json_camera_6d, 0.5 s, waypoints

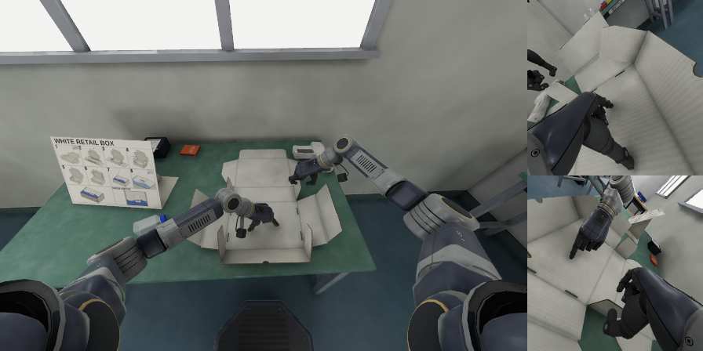R 159 38 746, -5 61 79, -100 -4 -3, 21, tips 17 22 106, 17 72 107, 7 43 74, -10 40 65, -22 40 58. L 2 210 720, 1 66 75, -98 15 -12, 70, tips 15 12 123, 15 -103 124, 6 -44 73, -10 -40 65, -21 -39 58. Base. Head 0 48. Camera 1449, 0 -67 -74
{"right": {"position": [0.159, 0.038, 0.746], "rotation": [-0.015, 0.792, -0.610, -0.999, -0.044, -0.032], "gripper": 0.021, "thumb": [0.017, 0.022, 0.106], "index": [0.017, 0.072, 0.107], "middle": [0.007, 0.043, 0.074], "ring": [-0.010, 0.040, 0.065], "little": [-0.022, 0.040, 0.058]}, "left": {"position": [0.002, 0.210, 0.720], "rotation": [0.191, 0.735, -0.651, -0.982, 0.146, -0.122], "gripper": 0.070, "thumb": [0.015, 0.012, 0.123], "index": [0.015, -0.103, 0.124], "middle": [0.006, -0.044, 0.073], "ring": [-0.010, -0.040, 0.065], "little": [-0.021, -0.039, 0.058]}, "base": [0.000, 0.000, 0.000], "head": [0.001, 0.839]}

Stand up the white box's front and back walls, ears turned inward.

{"right": {"position": [0.158, 0.003, 0.783], "rotation": [-0.021, 0.799, -0.601, -0.998, -0.048, -0.029], "gripper": 0.021, "thumb": [0.017, 0.022, 0.106], "index": [0.017, 0.072, 0.107], "middle": [0.007, 0.043, 0.073], "ring": [-0.010, 0.041, 0.065], "little": [-0.022, 0.040, 0.059]}, "left": {"position": [-0.001, 0.217, 0.727], "rotation": [0.191, 0.732, -0.654, -0.982, 0.138, -0.131], "gripper": 0.068, "thumb": [0.015, 0.009, 0.124], "index": [0.015, -0.102, 0.125], "middle": [0.006, -0.044, 0.073], "ring": [-0.010, -0.040, 0.065], "little": [-0.021, -0.039, 0.058]}, "base": [0.000, 0.000, 0.000], "head": [0.001, 0.839]}
